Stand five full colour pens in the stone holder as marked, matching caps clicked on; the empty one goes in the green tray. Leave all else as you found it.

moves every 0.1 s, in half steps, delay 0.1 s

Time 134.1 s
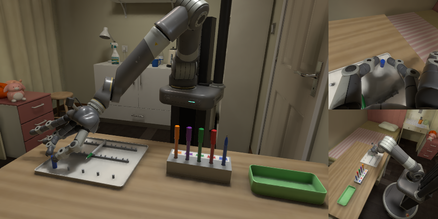C518 R418589400448558437421496562020t500477676i530622660m500520678r470623659e523479459

R500510500
hold
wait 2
Rt500504500i500503497m500495500r500502498
hold
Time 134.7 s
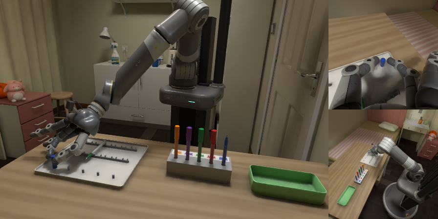C518 R418590400448558437421496562020t500477676i530622660m500520678r470623659e523481458

Rt500504500m500495500
Rt500504500m500495500
Rt500504500m500495500
Rt500502499i500503497m500496498r500502498
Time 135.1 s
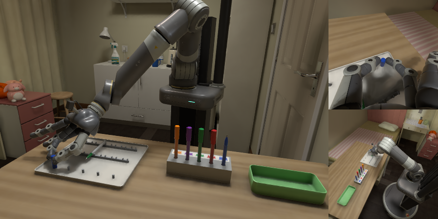C518 R418590400448558437421496562011t500481676i530621660m500516678r470622659e523481458

Rt500506497i500500499m500490495r500499501
Rt500510495i500496503m500484492r500495504
Ri500494505m500484493r500492506
Rt500511496i500495504r500491507
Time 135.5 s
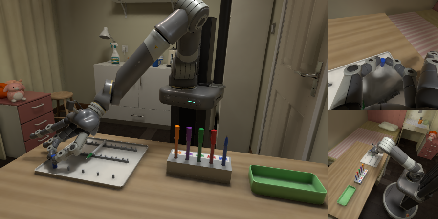C518 R418590400448558437421496562008t500482675i530617664m500514677r470620661e523481458

Ri500496503r500492506
Ri500496502r500492505
Rt500510496i500497502
R500494500i500498501r500495503
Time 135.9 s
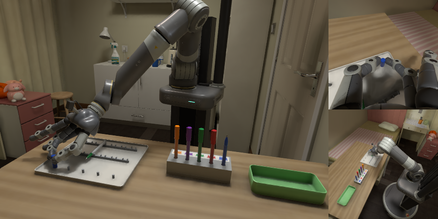C518 R418590400448558437421496562008t500483675i530609670m500514677r470608670e523481458

R500484500501498502500i500495503r500493504
R500466503501496502500
R500448503500494500500
R503428500500492497500i500497502r500497501
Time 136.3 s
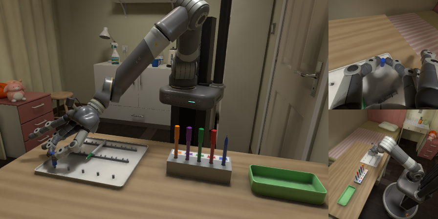C518 R418586400448558437421495560008t500483675i530605672m500514677r470601674e523478461

R507412500502492499500
R522406499500490500500i500498501r500497501
R543414498500490500500i500500499r500496501
R552432499500484500500e500440583
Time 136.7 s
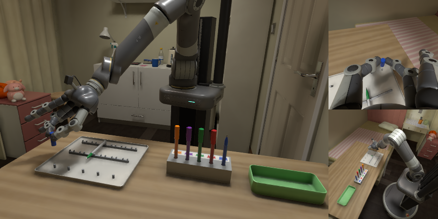C518 R422566400453558433416496554008t500483675i530602674m500514677r470597675e523459480

R554456499500474500500i500498501r500498501
R557474500500468500500i500494503
R570484497500466500500
R585488496500466500500
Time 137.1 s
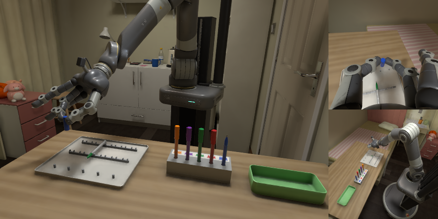C518 R435556400467557425407495537008t500483675i530598675m500514677r470595676e521451493

R593492498500466497500
R599494496500466497500i500498501
R601494494500468500500
R599494496500468500500
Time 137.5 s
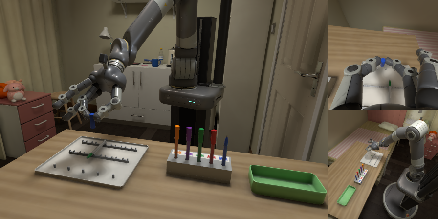C518 R453554399484558420401495516008t500483675i530596676m500514677r470595676e521448500

R599494496500466497500
R598494497500466497500
R601492494500468500500
R601494494500468500500
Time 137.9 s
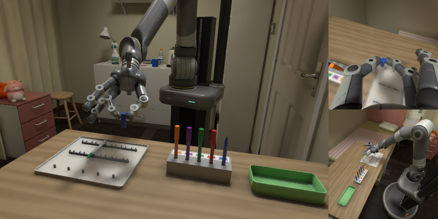C518 R478552397506557418401495489008t500483675i530595677m500514677r470594676e522445509

R599494496502466499500
R596494495502468499500
R598492494499468498500
R601492494499466498500
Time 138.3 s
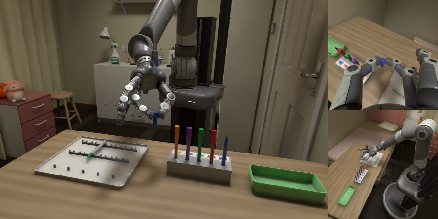C518 R498551396522558421405494469008t500483675i530595677m500514677r470594676e523444511

R598492494502468499500
R595492494502468499500
R591492494500466500500
R584498495500470500500
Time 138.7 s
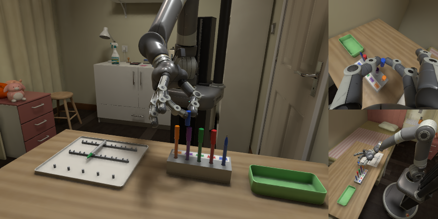C518 R520549395541558429416495447008t500483675i530595677m500514677r470594676e525444511

R581500494499474498500
R572506496499480498500
R558510497500486500500e518506481
R542508499500490500500e516506485
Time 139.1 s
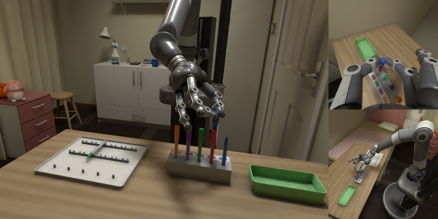C518 R540550394555558439429494430008t500483675i530595677m500514677r470594676e528445506

R527506500500494500500
R512504499500496500500
R504502499
R503500500
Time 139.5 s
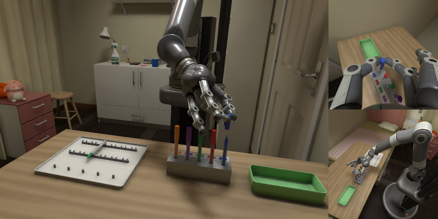C518 R545551393557558442432494427008t500483675i530595677m500514677r470594676e530446505

hold
R500500500
hold
hold
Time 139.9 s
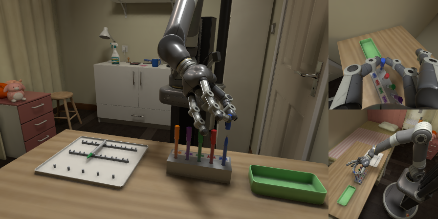C518 R546551394557558442432494427008t500483675i530595677m500514677r470594676e530446505

R497512500
R499526498
R500538500
R500540500
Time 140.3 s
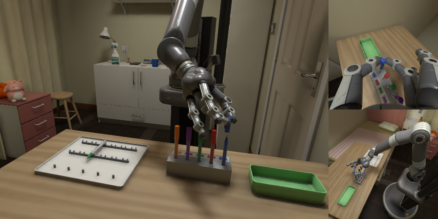C518 R545555393557558442432494427008t500483675i530595677m500514677r470594676e530448501

R500534500
R500528500
R500520500
R498512501
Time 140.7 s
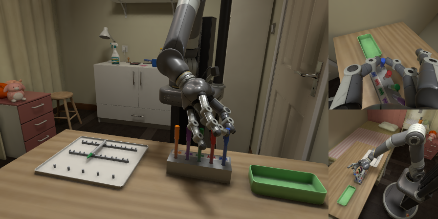C518 R545561393557558442432494427008t500483675i530595677m500514677r470594676e531449496

R498508501
R501506502
R500506500
R500504500
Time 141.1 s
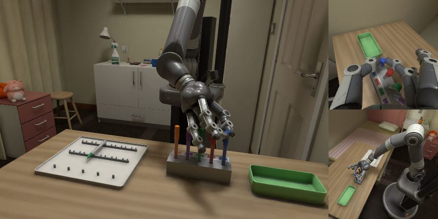C518 R545563393557558442432494427008t500483675i530595677m500514677r470594676e531450495

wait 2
Rt500505498m500492497
R500502500t500499500m500499500
R500500500t500498500m500501500
Rt500497500m500502500
R500498500t500497500m500503500
R500494500
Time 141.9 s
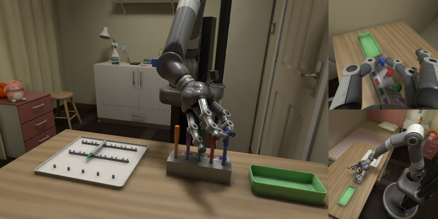C518 R545563393557558442432494427014t500479675i530595677m500516678r470594676e531450495

R500486500t500499500i500507496m500503500r500507497
R498474501502502499500t500499500i500517491m500503500r500517491
R497454502503504500500i500517490r500517490
R490440503504506502500i500516489r500516489
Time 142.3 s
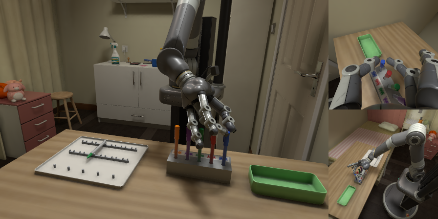C518 R545557393556558442431495428018t500478675i530609669m500520678r470608669e530448500

R469432508507508502500t500499500i500512491m500501500r500515489
R445438514507510502500i500511491r500511491
R439462516512518503500i500508494r500507494
R442490516519524506500
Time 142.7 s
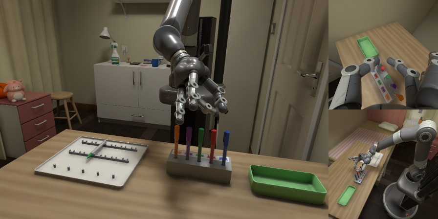C518 R536545396551562440425497433020t500477675i530621660m500520678r470622659e527444511

R432512519520526507500
R414524522518526507500
R405528524518526507500
R406528525518526507500
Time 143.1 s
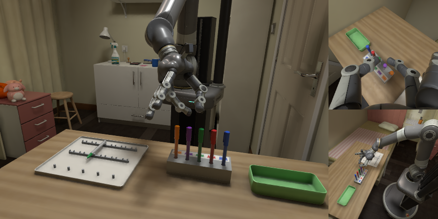C518 R519549400536572441414502450020t500477675i530625657m500521678r470624657e525443517

R405528524518526507500
R405528524518524507500
R402528523518524507500e505506476
R405528524518524507500
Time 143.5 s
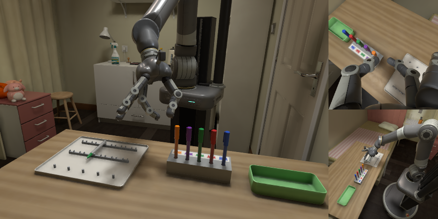C518 R495556407520582446405504470020t500477675i530625657m500521678r470624657e524443513

R407528522518524507500
R404528525518526507500
R404528522518526507500
R405528524518524507500
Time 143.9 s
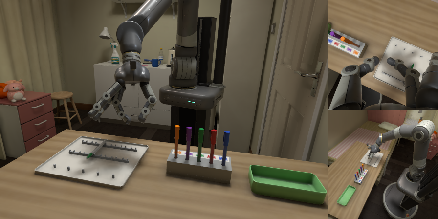C518 R473562413507589455401503490020t500477675i530625657m500521678r470624657e524446505

R404528522516524508500
R408528521516526508500
R423526518519528508500e514532435
R440530513519528508500
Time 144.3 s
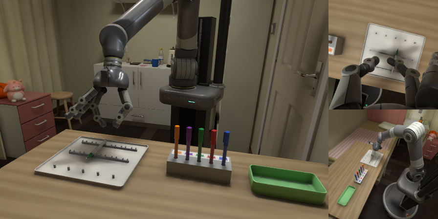C518 R453568418496594467400499510020t500477675i530625657m500521678r470624657e524452491

R446550511515520506500
R448570511511512504500
R464568509505508504500
R488554504502506503500
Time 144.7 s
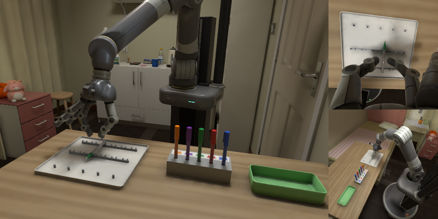C518 R443580421490597477402495520020t500477675i530625657m500521678r470624657e523459480

R501536502501504502500
R502522499501502502500
R500510500
R500504500
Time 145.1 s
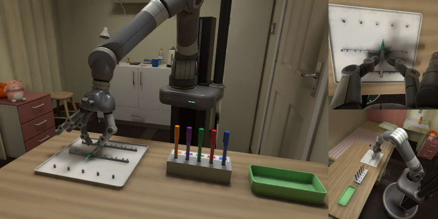C518 R442587421488597478403493523020t500477675i530625657m500521678r470624657e521463475

hold
hold
hold
R502512499
R502522499
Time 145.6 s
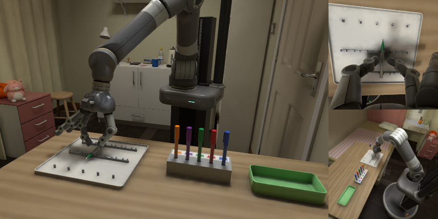C518 R442588421488597478403493523020t500477675i530625657m500521678r470624657e521464474

R500526500500502500500
R500522500
R500516500
R500508500
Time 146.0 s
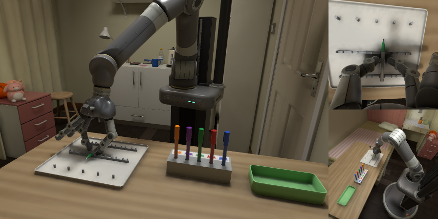C518 R443593421488597478403493523020t500477675i530625657m500521678r470624657e520466472

hold
R500500500
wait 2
Rt500504500m500496500
hold
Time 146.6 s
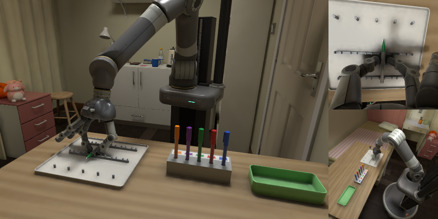C518 R442594421488597478403493523020t500477675i530625657m500520678r470624657e520466472

Rm500496500
Rt500504500m500496500
Rm500496500
Rt500504500m500496500
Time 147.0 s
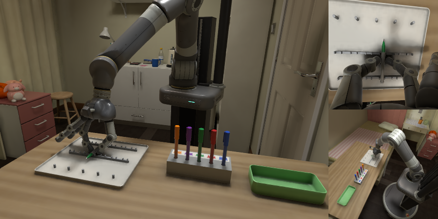C518 R442594421488597478403493523010t500482675i530625657m500515678r470624657e520466472

Rt500499500m500499500
Rt500503498i500498501m500494497r500498502
Rt500508497i500494505m500487494r500494505
Rt500511496i500493506m500484493r500493506
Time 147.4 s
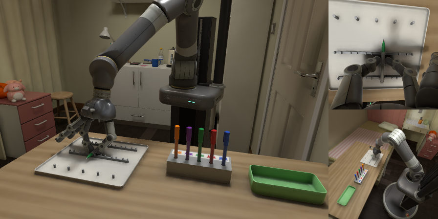C518 R442594421488597478403493523007t500482675i530622659m500513677r470622659e520466472

Ri500492506r500492506
Ri500492506r500492506
Ri500492506r500492506
Ri500492505r500492505
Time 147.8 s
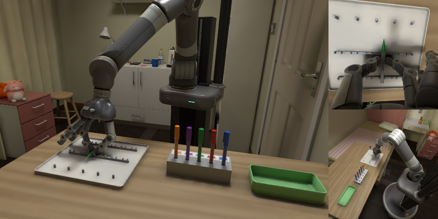C518 R442594421488597478403493523006t500483675i530613666m500513677r470614666e520466472

Ri500492505r500492505
R500494500i500492505r500492505
R500484500500498500500i500492505r500492505
R500466500i500493504r500492504
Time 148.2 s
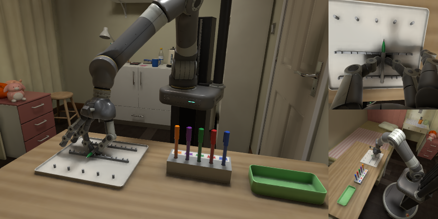C518 R442592421488597478403493523006t500483675i530603673m500513677r470603673e520465473

R498446501500498500500
R503426500499496498500
R506408498499496498500i500498500r500497501e521468542
R516402495499496498500e526468545
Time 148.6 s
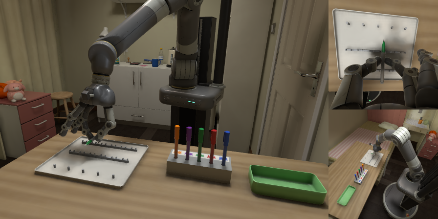C518 R443576421489597477402494521006t500483675i530598675m500513677r470596675e523459481

R530402493499494498500t500510496i500498501e527466550
R543408488499494498500e530468553
R560420483500496500500
R571438482499490498500
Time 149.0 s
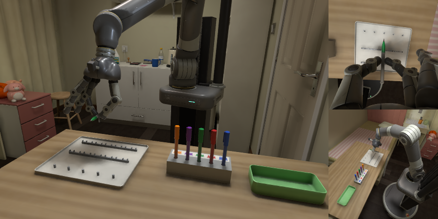C518 R452556418490596475402494517006t500483675i530596676m500513677r470595676e530451493

R574456482495478494500
R576472481492470493500
R586484478491468492500
R596492475492470493500
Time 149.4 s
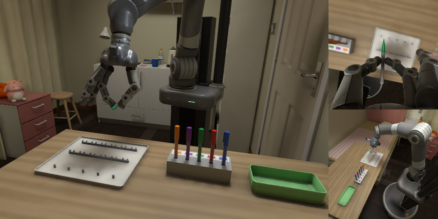C518 R470549413499595468400499498006t500483675i530596676m500513677r470595676e530446504

R596498475492474493500
R599504476492476493500
R599506476494476495500
R599506476494478495500
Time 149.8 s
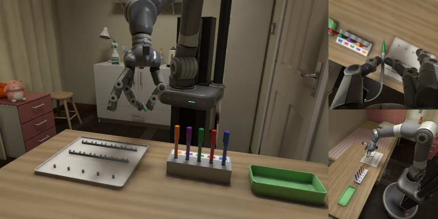C518 R492549407509593464402502478006t500483675i530596676m500513677r470595676e531444510

R600504473494478495500
R599506476494478495500e514500499
R601506474492478493500e518502497
R599506476492478493500
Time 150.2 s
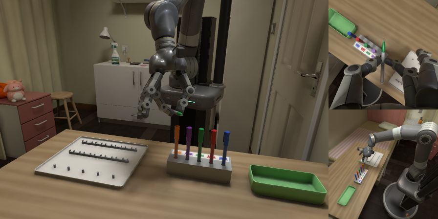C518 R515550401519591462408503462006t500483675i530596676m500513677r470595676e534445510

R598506474494478495500
R598506474492478496500
R598506474491478494500
R598504474492480493500
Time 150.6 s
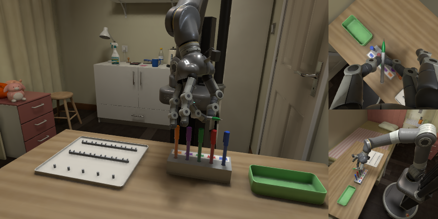C518 R534552396527588461415504448006t500483675i530596676m500513677r470595676e536445508

R598504474494480495500
R598506474494478495500
R598506474492478493500e528514474
R595506474491476494500e528516471
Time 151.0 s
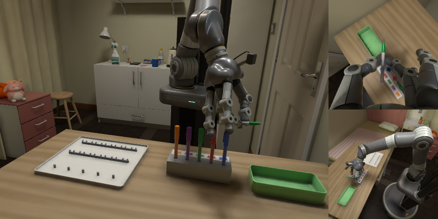C518 R557553390537585463424504435006t500483675i530596676m500513677r470595676e541448503

R594508475491474494500e523518468
R585516476492474493500e521522464
R574530479492478493500
R562550483494482495500
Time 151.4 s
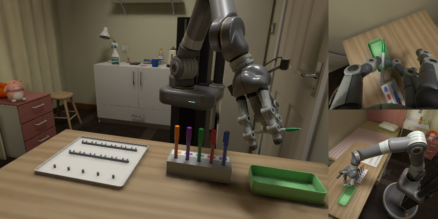C518 R579557384548581467440502420006t500483675i530596676m500513677r470595676e548454494

R549572486495488496500
R533580490495492496500
R514568495496494498500
R502546499498496497500
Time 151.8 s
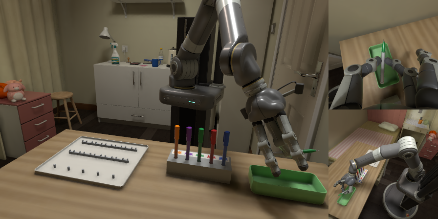C518 R587573381552579468447501415006t500483675i530596676m500513677r470595676e551460484

R497528500
R497516500
hold
R498504501
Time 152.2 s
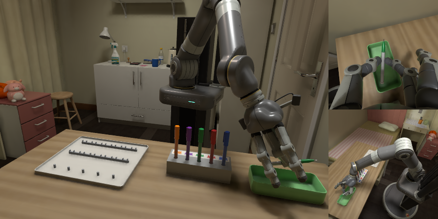C518 R587577381553579468448501415006t500483675i530596676m500513677r470595676e550462481

hold
hold
hold
R496512501498500501500
R494528502
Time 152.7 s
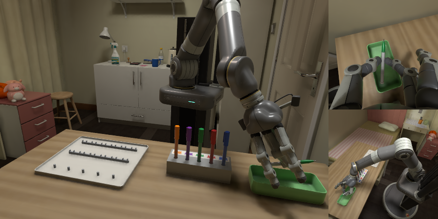C518 R587577381553579468448501415006t500483675i530596676m500513677r470595676e550462481

R497538502e510516483
R498540501
R500534500
R498524501
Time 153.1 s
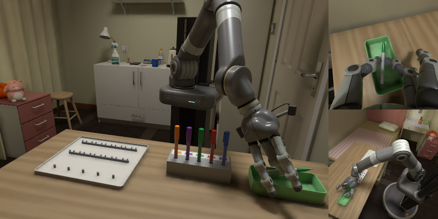C518 R586586382553579468448500415006t500483675i530596676m500513677r470595676e552466477

R498514501
R500510500
hold
hold
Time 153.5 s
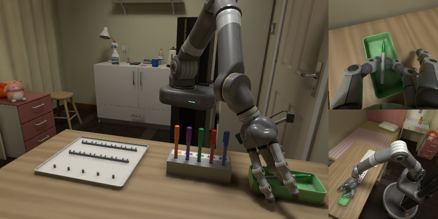C518 R586589382553579468448500415006t500483675i530596676m500513677r470595676e552467476

hold
hold
Rt500508497i500499500m500489496
Rt500503499i500499500m500496499
Rt500499500i500501500m500501500
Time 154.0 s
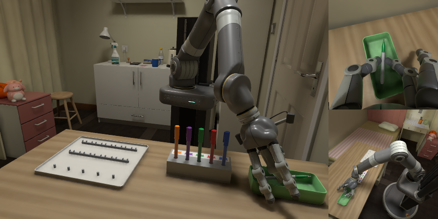C518 R586589382553579468448500415007t500483675i530595676m500513677r470595676e552467476

Rt500498500i500501500m500502500
Rt500497500m500502500
hold
hold
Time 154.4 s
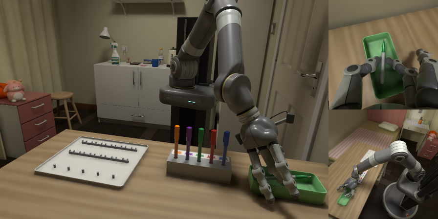C518 R586589382553579468448500415011t500481675i530596676m500516678r470595676e552467476

Ri500513493m500502500r500513493
R500498500t500499500i500517490m500503500r500520489
R500486500i500516490r500520488
R500474500i500513490r500516488
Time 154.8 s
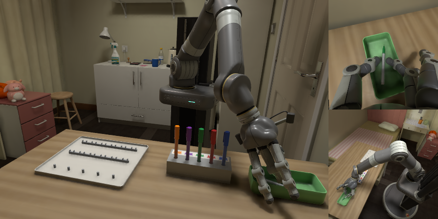C518 R586589382553579468447500415015t500480675i530609669m500518678r470610668e552466477

R498462501i500513490r500511492
R498458501t500499500i500510492r500507494
R500472500r500504497
Ri500502498
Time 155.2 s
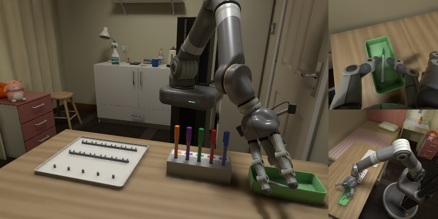C518 R586580382553579467447500415017t500479675i530623658m500519678r470623658e551463480

R502500499
hold
hold
hold
R500476500t500491500m500509500
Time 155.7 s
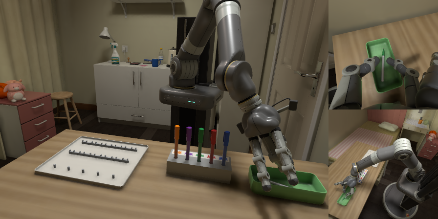C518 R586580382553579468448500415017t500479675i530624657m500519678r470625657e551463480

R500452503t500482500m500518500
R496432508t500476500m500525500
R492422516t500480500m500520500
R487422532t500487500
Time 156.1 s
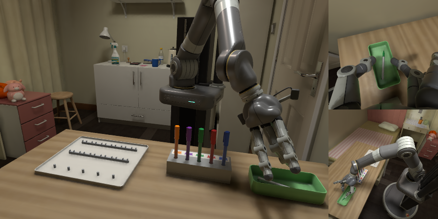C518 R586569383553579467447500415055t500461676i530624657m500539678r470625657e548457488

R482430543
R484448539
R487464530
R492480519
